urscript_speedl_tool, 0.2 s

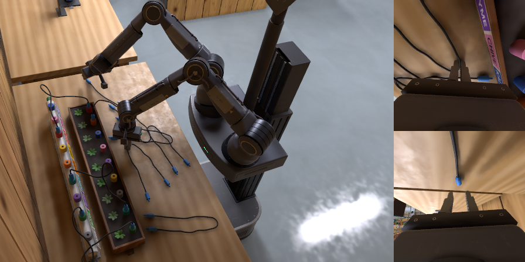R -360 1271 1363, -43 77 48, -75 0 -67, 29. L -128 1313 984, 0 100 0, -99 0 12, 4. Base. Camera 1326, 10 76 64, 99 -13 0

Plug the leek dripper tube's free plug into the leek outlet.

speedl(in_tool([0.000, 0.000, 0.000, 0.00, 0.00, 0.00]), a=5) # right
rq_move(187) # right
speedl(in_tool([0.000, -0.003, 0.000, 0.00, 0.00, 0.00]), a=5) # left
rq_move(240) # left
set_base([0.000, 0.000, 0.00])
